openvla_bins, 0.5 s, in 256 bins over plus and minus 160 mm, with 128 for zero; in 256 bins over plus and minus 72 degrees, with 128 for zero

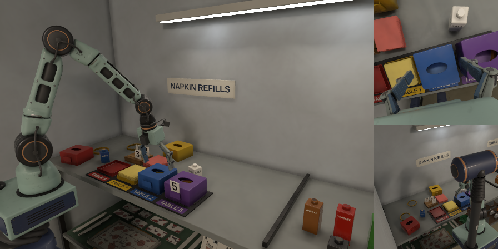R -121 174 1125, 16 89 42, 80 13 -58, 134. Base. Camera 562, -3 -96 -27

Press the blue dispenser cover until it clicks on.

128 128 128 128 128 128 163 128 128 128
